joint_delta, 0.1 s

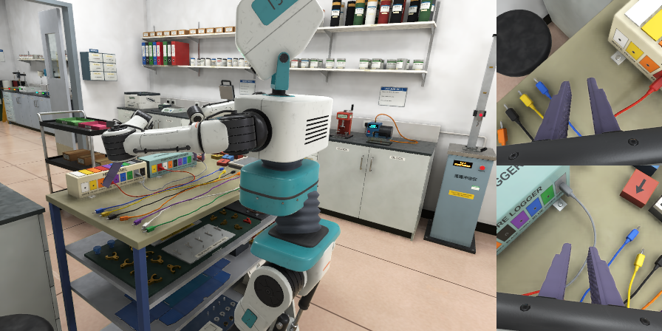R joints 96 22 -104 79 69 -90 112, 605 -215 84, 30 -41 -86, -81 -58 -1, 25. L joints 80 30 -79 82 -130 101 -79, 606 268 84, 30 41 -86, 81 -58 1, 25. Torso joints 369. Base. Camera -395 849 471, 53 -80 -28, -82 -56 4

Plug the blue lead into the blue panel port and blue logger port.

R491520502493508465558500 L496500500484510535573500 B500500500
